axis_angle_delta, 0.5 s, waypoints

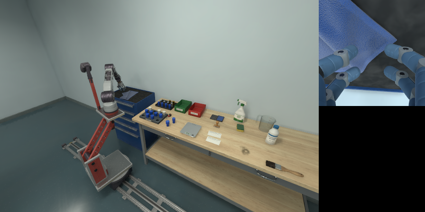R 668 555 148, 31 15 -94, -41 91 1, 36, tips 18 -26 146, 18 26 147, -18 26 147, -18 -26 146. Base. Camera -400 -1455 984, 60 64 -48, 71 -70 -5

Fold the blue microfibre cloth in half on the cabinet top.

position: 1.3 3.9 -2.1; rotation: 0.00 0.00 1.00 3.5; gripper: 3.6; index: 0.0 0.0 0.0; middle: 0.0 0.0 0.0; ring: 0.0 0.0 0.0
base: 0.0 0.0 0.0
